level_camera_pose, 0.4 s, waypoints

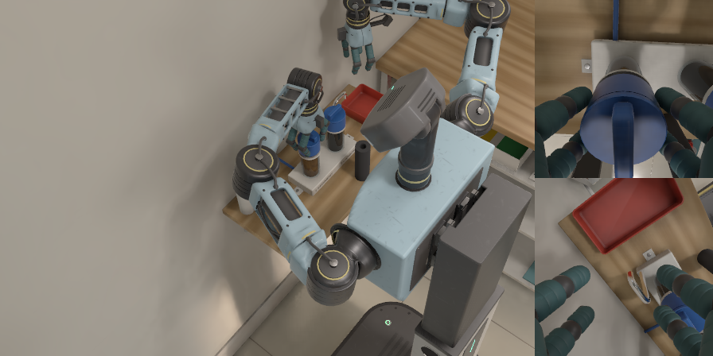R 110 1336 1307, 0 100 0, 27 0 -96, 49, tips 19 -33 131, 19 32 131, -19 33 131, -19 -33 131. L -30 1423 1108, 0 100 0, 63 0 78, 46, tips 19 31 131, 19 -31 131, -19 -31 132, -19 30 132. Base. Camera 2407, -8 82 57, 100 10 0
R527834577500600500527500404049t500500500i500500500m500500500r500500500 L492856527500600500563500578046t500500500i500500500m500500500r500500500 B500500500

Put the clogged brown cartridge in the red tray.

R527834577500600500527500404050t500499500 L492856527500600500503500600027t500483496i500524493m500525493r500475493
